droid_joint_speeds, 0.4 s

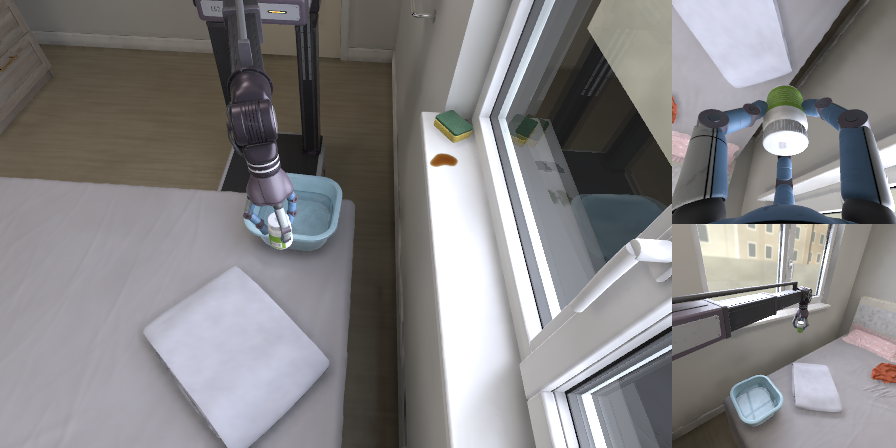R joints -15 210 210 3 -78 -76, 924 251 512, 18 11 -98, -3 99 11, 43, tips 0 -29 146, 27 15 147, -25 15 146. Torso joints 757. Camera 1431 398 1198, -61 -3 -79, -7 100 2

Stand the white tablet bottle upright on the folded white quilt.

[0.22, 0.030, 0.030, -0.05, 0.01, 0.33, 0.80, 0.000, 0.000, 0.000, 0.000, 0.000, 0.000, 0.000, 0.000, 0.000, 0.000]
